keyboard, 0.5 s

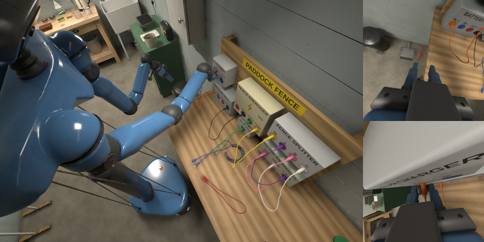R 95 761 847, 29 74 61, 36 50 -78, 30. L -202 800 905, 49 87 9, 42 -14 -90, 30. Base. Camera 1024, -13 83 55, 99 15 0

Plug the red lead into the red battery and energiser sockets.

R> a4 r11 s11 e1 L> f2 s13 k5 q10 l3
